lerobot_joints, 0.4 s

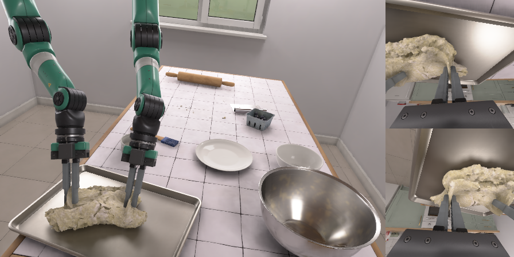R joints -31 24 43 -27 -41 56, 440 -25 941, 55 -3 -84, 14 99 6, 6. L joints -4 26 40 21 -36 -31, 478 114 940, 49 -25 -84, 37 93 -5, 6. Torso joints 615. Base. Camera 1000 79 1436, -84 28 -47, 27 96 9
{"right_j1.pos": -30.6, "right_j2.pos": 23.8, "right_j3.pos": 43.0, "right_j4.pos": -27.2, "right_j5.pos": -41.4, "right_j6.pos": 56.3, "right_grip.pos": 7, "left_j1.pos": -4.2, "left_j2.pos": 25.7, "left_j3.pos": 39.5, "left_j4.pos": 20.9, "left_j5.pos": -36.0, "left_j6.pos": -30.6, "left_grip.pos": 7, "t1.pos": 615.3, "forward.pos": 0.0, "left.pos": 0.0, "turn_left.pos": 0.0}

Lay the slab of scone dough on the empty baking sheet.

{"right_j1.pos": -30.1, "right_j2.pos": 24.7, "right_j3.pos": 40.9, "right_j4.pos": -27.2, "right_j5.pos": -40.5, "right_j6.pos": 56.2, "right_grip.pos": 52, "left_j1.pos": -4.3, "left_j2.pos": 25.8, "left_j3.pos": 38.8, "left_j4.pos": 21.0, "left_j5.pos": -35.4, "left_j6.pos": -30.8, "left_grip.pos": 52, "t1.pos": 614.9, "forward.pos": 0.0, "left.pos": 0.0, "turn_left.pos": 0.0}
